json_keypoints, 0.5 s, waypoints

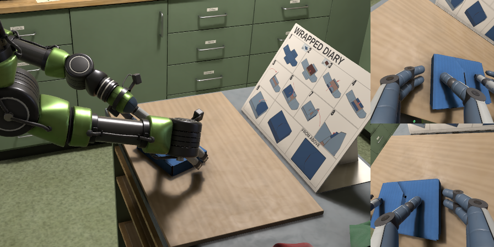R 527 -76 52, 45 46 -77, 49 -84 -21, 42, tips 0 -30 145, 12 29 147, -12 29 146. L 457 66 55, 65 1 -76, 34 -90 28, 30, tips 0 24 146, 12 -23 146, -12 -23 146. Base. Camera 214 -1104 799, 24 82 -52, 96 -26 3
{"right": {"points": [473.1, -130.2, 144.8, 511.6, -49.5, 59.0, 542.2, -101.7, 45.9], "thumb": [0.0, -30.1, 145.3], "index": [11.5, 28.6, 146.7], "middle": [-11.5, 29.0, 146.5]}, "left": {"points": [378.8, 64.5, 145.5, 465.8, 43.2, 61.8, 448.6, 88.1, 47.5], "thumb": [0.0, 24.3, 145.6], "index": [11.5, -22.9, 146.3], "middle": [-11.5, -23.1, 146.2]}, "base": [0.0, 0.0, 0.000]}

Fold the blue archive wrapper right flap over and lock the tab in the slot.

{"right": {"points": [472.3, -130.1, 141.9, 510.9, -50.9, 55.1, 540.6, -101.5, 42.9], "thumb": [0.0, -28.1, 146.3], "index": [11.5, 28.1, 146.3], "middle": [-11.5, 29.3, 146.5]}, "left": {"points": [381.9, 59.6, 143.9, 468.8, 38.3, 60.0, 451.7, 83.1, 45.9], "thumb": [0.0, 24.4, 145.2], "index": [11.5, -23.5, 146.2], "middle": [-11.5, -22.4, 146.2]}, "base": [0.0, 0.1, 0.000]}
